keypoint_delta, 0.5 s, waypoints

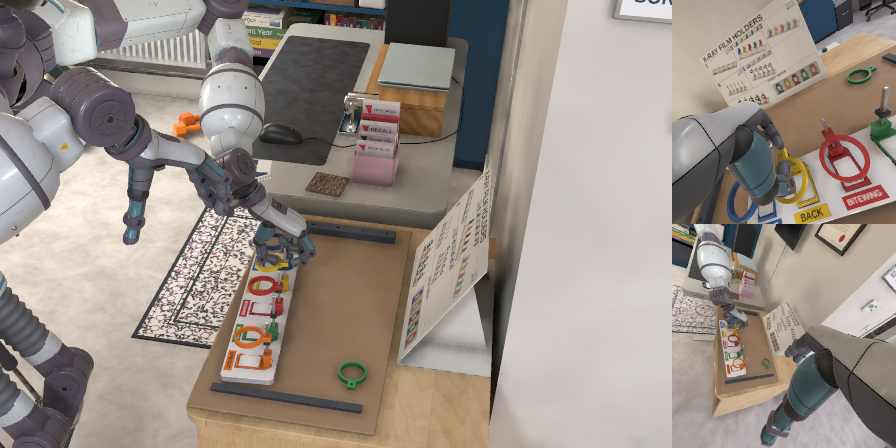R -215 707 1081, 0 100 0, 75 0 67, 119, tips 21 -14 152, 30 130 154, 6 130 155. L -75 1145 1569, 0 100 -2, -100 0 0, 11, tips 25 -35 133, 26 -80 135, 9 -54 89. Camera 1230, 2 55 84, 100 -3 0

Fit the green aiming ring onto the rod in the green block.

R500500500t500500500i500500500m500500500 L500469499496500499505500502t501501500i500501500m500500503
